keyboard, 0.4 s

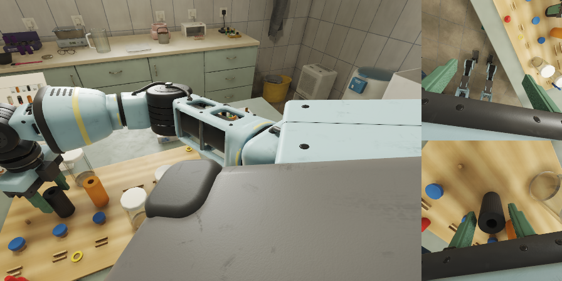R -378 429 300, 2 100 0, 7 0 100, 54. L -299 185 60, 0 100 0, 34 0 94, 110. Base. Head -70 40. Camera 503, 0 64 77, 100 0 0

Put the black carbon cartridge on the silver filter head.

R> f1 x25
